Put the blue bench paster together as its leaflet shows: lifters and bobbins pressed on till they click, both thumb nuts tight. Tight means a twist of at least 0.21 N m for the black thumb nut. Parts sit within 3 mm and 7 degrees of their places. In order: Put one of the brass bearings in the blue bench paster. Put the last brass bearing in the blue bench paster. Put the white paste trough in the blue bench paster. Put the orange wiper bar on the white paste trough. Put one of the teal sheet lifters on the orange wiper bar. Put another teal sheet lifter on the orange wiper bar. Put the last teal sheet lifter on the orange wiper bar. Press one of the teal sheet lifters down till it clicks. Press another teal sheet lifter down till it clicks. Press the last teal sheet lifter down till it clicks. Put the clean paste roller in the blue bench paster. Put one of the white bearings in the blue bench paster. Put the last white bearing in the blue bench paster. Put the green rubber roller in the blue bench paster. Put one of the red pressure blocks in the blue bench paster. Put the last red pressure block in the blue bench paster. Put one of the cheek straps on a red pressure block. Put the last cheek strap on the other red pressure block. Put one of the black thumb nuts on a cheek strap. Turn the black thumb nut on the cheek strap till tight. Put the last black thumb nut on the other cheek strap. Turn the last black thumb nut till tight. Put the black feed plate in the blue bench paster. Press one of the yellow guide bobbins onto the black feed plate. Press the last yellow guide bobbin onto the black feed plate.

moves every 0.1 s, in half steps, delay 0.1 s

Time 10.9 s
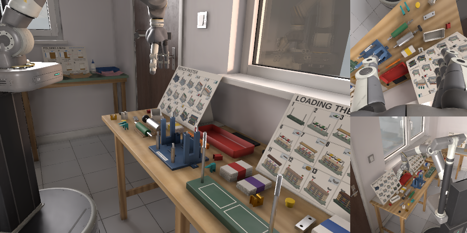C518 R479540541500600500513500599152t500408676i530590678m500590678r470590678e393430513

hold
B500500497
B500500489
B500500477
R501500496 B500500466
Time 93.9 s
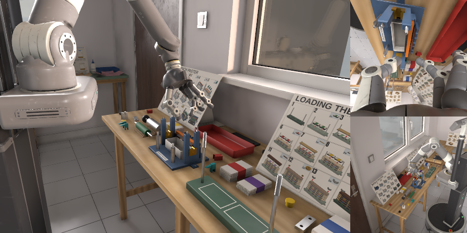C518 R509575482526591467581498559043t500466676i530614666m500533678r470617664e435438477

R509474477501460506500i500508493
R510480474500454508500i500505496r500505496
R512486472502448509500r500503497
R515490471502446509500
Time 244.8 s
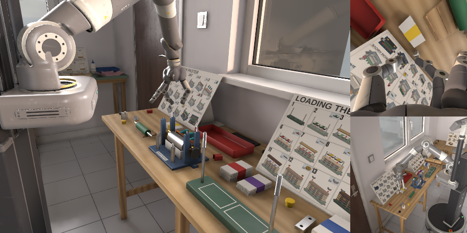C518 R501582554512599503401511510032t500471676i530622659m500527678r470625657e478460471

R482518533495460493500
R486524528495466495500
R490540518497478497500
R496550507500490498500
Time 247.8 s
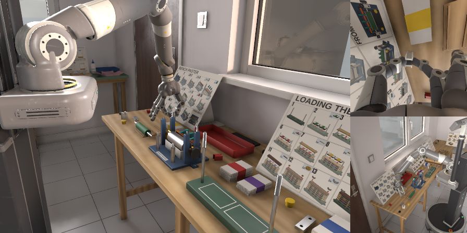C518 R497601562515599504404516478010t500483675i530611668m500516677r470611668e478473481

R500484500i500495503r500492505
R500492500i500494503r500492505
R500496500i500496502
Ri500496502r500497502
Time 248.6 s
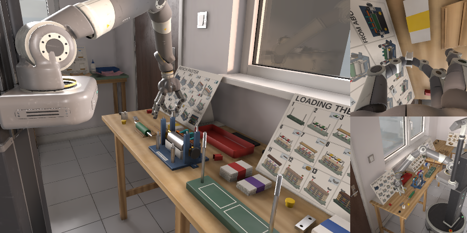C518 R497598562515599504404516478010t500483675i530599675m500516677r470599675e478471480

R499478469500518502500e505476479
R497470450500526500500i500498501r500497501
R496468438502532502500
R496468434501536504500
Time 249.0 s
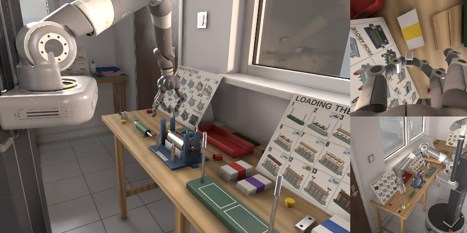C518 R497593553515599502401515493010t500483675i530596676m500516677r470596676e478465476

R497468432499538504500i500498500r500498500
R497470432500538502500
R495468431500536502500
R495468429499536504500
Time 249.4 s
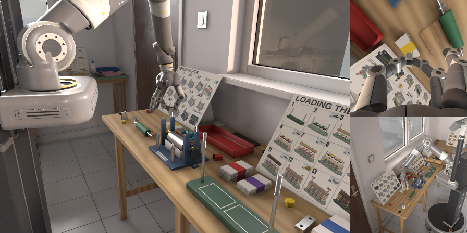C518 R496586538513599499403513522010t500483675i530594676m500516677r470594676e476453467

R497468432499536504500
R497470432499536504500
R497470432499536504500
R497468432499538504500
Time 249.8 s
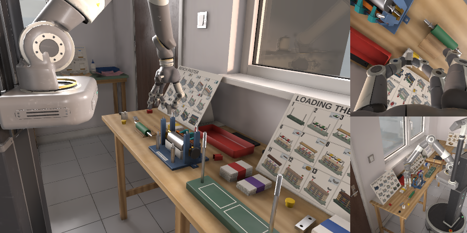C518 R495579522510599496413511548010t500483675i530594676m500516677r470594676e473443457

R496468434500538502500
R495470433500536502500
R495470431501536504500
R497468430501536504500
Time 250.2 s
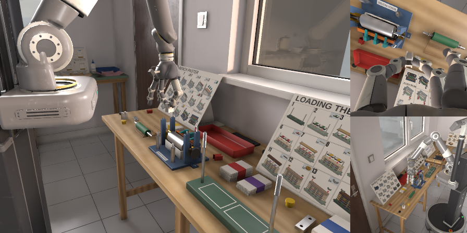C518 R494571505507600495433508574010t500483675i530594676m500516677r470594676e466432443

R498472434499534504500
R497494450500528502500
R498516465500518502500
R500524484498508502500
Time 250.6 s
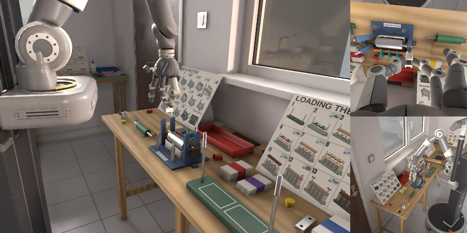C518 R493569494504600495449507586010t500483675i530594676m500516677r470594676e461428438

R501522496
R500514500
R500506500500500500500
hold
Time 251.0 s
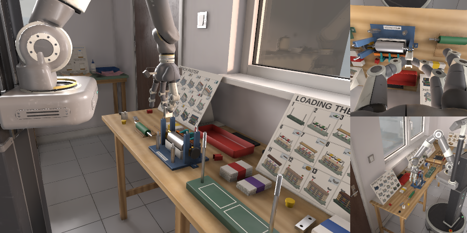C518 R493573493503600494451507587010t500483675i530594676m500516677r470594676e463429439

hold
hold
R502506500
R502514502500500502500
R502520502
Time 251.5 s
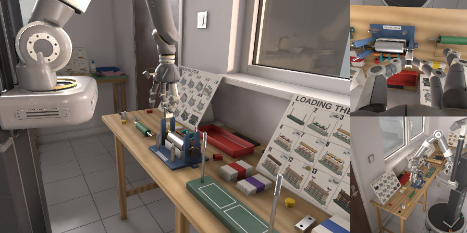C518 R493574493503600494451507587010t500483675i530594676m500516677r470594676e464429439

R500526500
R498536500
R498548500
R500548500
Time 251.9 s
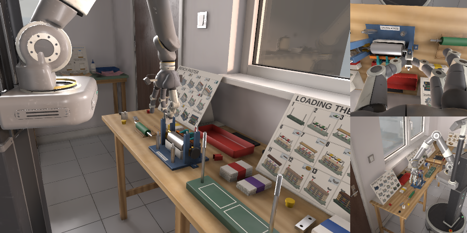C518 R493581493502600493451507587010t500483675i530594676m500516677r470594676e468433442

R500538500
R500526500
R500518498
R500508500
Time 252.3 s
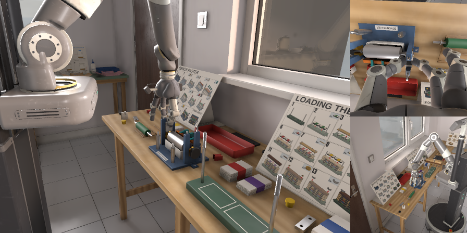C518 R493589493502600493451507587010t500483675i530594676m500516677r470594676e472437447

R500502500
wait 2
Rt500508497m500486495
Rt500499500m500499500
Rt500498500m500501500
R500500500t500498500m500503500
R500484500t500497500m500504500
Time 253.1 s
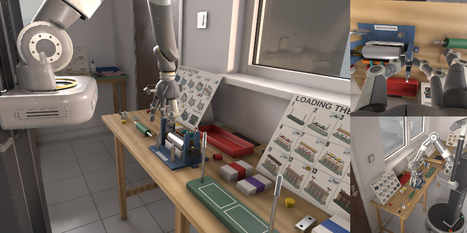C518 R493589493503600494451507587013t500481675i530594676m500517677r470594676e472438447

R500462500t500493500i500509496m500506500r500509496
R500440500t500493500i500516492m500506500r500519490
R500426502t500494501i500521488m500505501
R489436514500498500500i500519487r500519488
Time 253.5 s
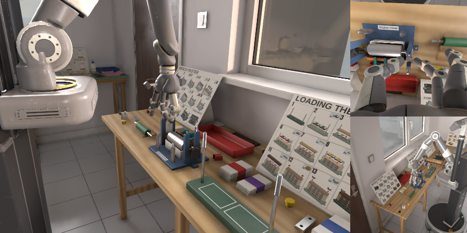C518 R493582493503600494451507587024t500476675i530602673m500523677r470602672e469434443

R475456531502496502500t500497501i500514490m500502501r500514490
R459486556502492502500i500510493r500510492
R446512574502490502500m500501500
R438524583502488502500i500502498r500503497
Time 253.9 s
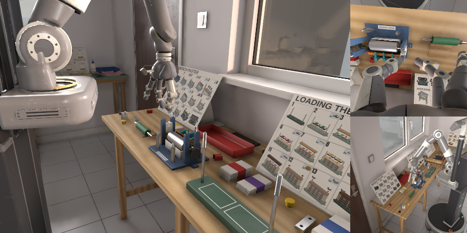C518 R488572500502600495448505585031t500472676i530622659m500526678r470622660e463430442

R436526582503488503500e513530552
R437524580503488503500i500502498e511530554
R439524581503488503500i500504496e504530556
R439524581504488501500e499532557
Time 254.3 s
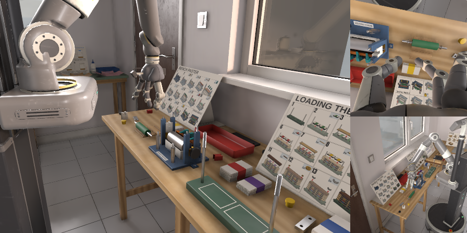C518 R474577519501600496440503580032t500471676i530621660m500527678r470624657e465436454

R439524581504488501500e497534557
R439524581505488503500e493536558
R439524581505488503500i500505496e489538559
R439524581504488501500e487540559
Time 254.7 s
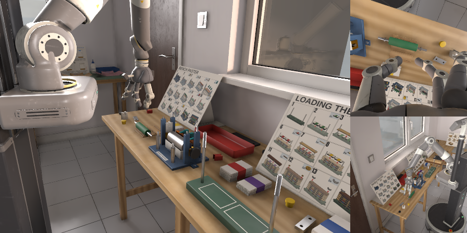C518 R460583537499600498433501574032t500471676i530622660m500527678r470625657e464444468

R439524579504488501500i500503497e485544558
R439524581505488503500e481546555
R441524581505488503500
R442522575505490503500
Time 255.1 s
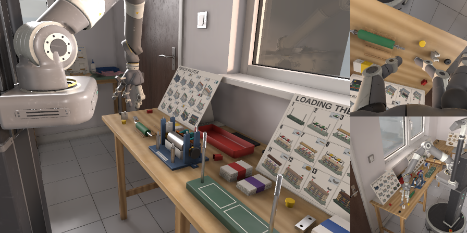C518 R446589555498600500426498567032t500471676i530625656m500527678r470625657e461455482

R445522570504490501500
R456520560504492501500
R465516545504494501500
R479514528504496501500
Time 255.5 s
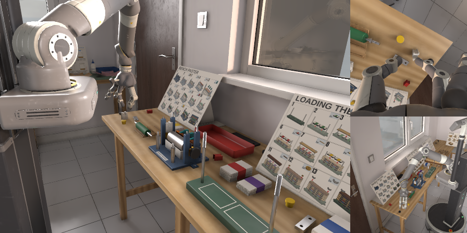C518 R433594572496600502421496561032t500471676i530625656m500527678r470625657e454467494

R491512514
R497508505502498500500
hold
R500500498
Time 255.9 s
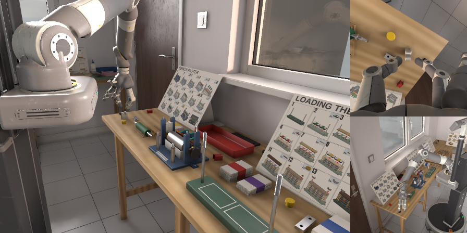C518 R431596576496600503420495560032t500471676i530625656m500527678r470625657e453469496

hold
hold
hold
R500514500
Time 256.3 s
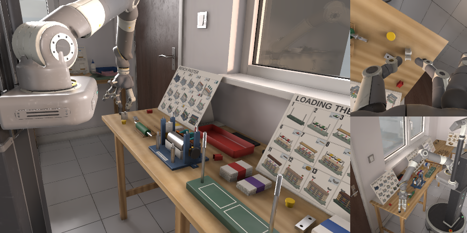C518 R431597575496600503420495560032t500471676i530625656m500527678r470625657e453469496

R500528502500502500500
R500536502
R500536500
R500528500
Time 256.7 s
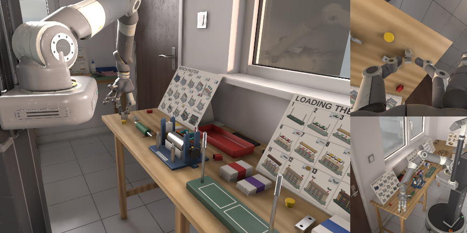C518 R431603576496600503420495560032t500471676i530625656m500527678r470625657e453473497

R500518500t500504500m500495500
R500508500t500512500m500488500
Rt500512500m500488500
R500500498t500502499i500499501m500496499
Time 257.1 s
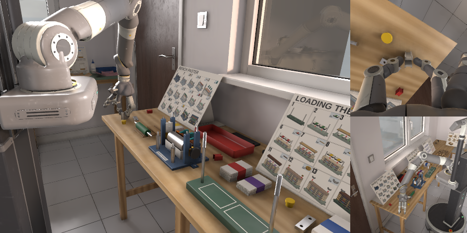C518 R431606576496600503420495560016t500479676i530625656m500518678r470625657e453476499

Rt500508497i500495504m500488495r500496504
Rt500514494i500493506m500478490r500493506
R500498500t500519492i500493506m500472487r500493506
R500490500i500492506r500492506
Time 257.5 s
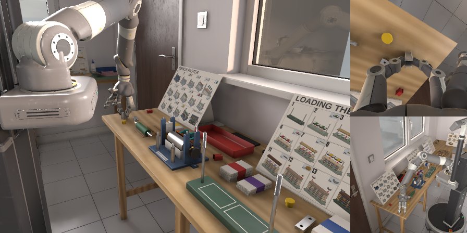C518 R431606576496600503420495560011t500481675i530620661m500515677r470620661e453475499

R500482500i500492506m500474488r500492506
R500474500i500492506r500492506
R500470500i500492505r500492505
R500474500i500492505r500492505
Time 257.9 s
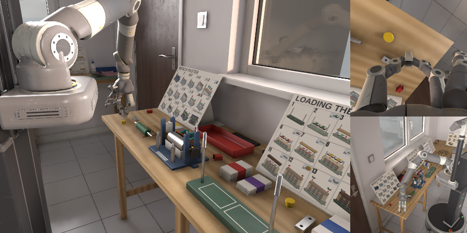C518 R431601576496600503420495560010t500482675i530610668m500515677r470610668e453472497

R500482500i500492505r500492505
Ri500492505r500492505
Ri500492504r500493504
hold
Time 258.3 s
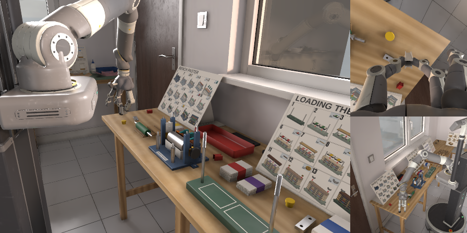C518 R431599576496600503420495560010t500482675i530602673m500515677r470602674e453471497

hold
R507492485i500497501
R516484467500502500500
R529478443500506502500
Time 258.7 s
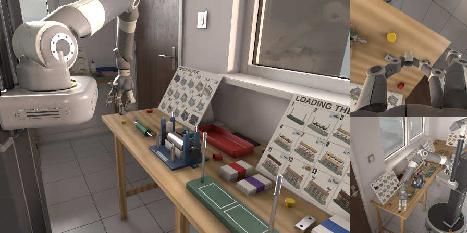C518 R432598574496600503421495561010t500482675i530596676m500515677r470599675e453470496

R539476425500508502500
R548476414500508500500
R549476409500508500500
R550478407498508500500
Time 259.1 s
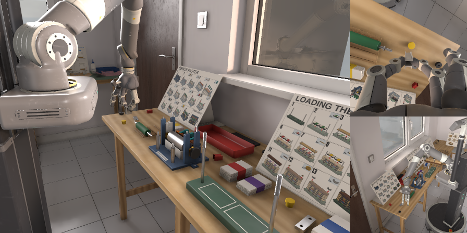C518 R441593557496600504424494565010t500482675i530595676m500515677r470599675e459458485

R550478407498508500500
R550478407498508502500
R550478407498510502500e522458429
R549478409498510500500e518460428
